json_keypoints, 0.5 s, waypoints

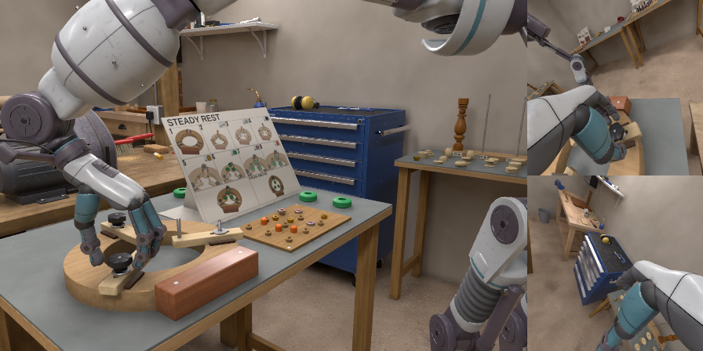R 599 54 573, 0 0 -100, 100 0 0, 119, tips 21 -14 152, 30 130 154, 6 130 155. L -250 870 83, 0 1 -100, 8 100 1, 50, tips 22 -23 153, 33 -93 154, 9 -94 154. Base. Camera -887 663 373, 97 -5 -24, -5 -100 0
{"right": {"points": [598.6, 53.6, 692.9, 529.5, 53.5, 572.6, 668.5, 53.7, 573.1], "thumb": [21.3, -13.6, 151.9], "index": [30.0, 129.6, 153.6], "middle": [5.7, 130.3, 154.5]}, "left": {"points": [-250.0, 868.3, 202.6, -247.3, 904.7, 82.9, -252.6, 834.5, 82.2], "thumb": [21.6, -22.8, 153.3], "index": [33.3, -93.3, 154.5], "middle": [8.6, -93.9, 153.9]}, "base": [0.0, 0.0, 0.000]}

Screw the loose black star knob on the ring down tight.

{"right": {"points": [598.6, 53.4, 693.0, 529.4, 53.3, 572.8, 668.4, 53.4, 573.2]}, "left": {"points": [-251.8, 869.0, 200.2, -280.7, 888.6, 80.1, -222.0, 849.7, 80.3], "thumb": [21.3, -22.5, 152.6], "index": [33.4, -93.7, 154.7], "middle": [8.6, -94.1, 154.0]}, "base": [0.1, 0.1, 0.000]}
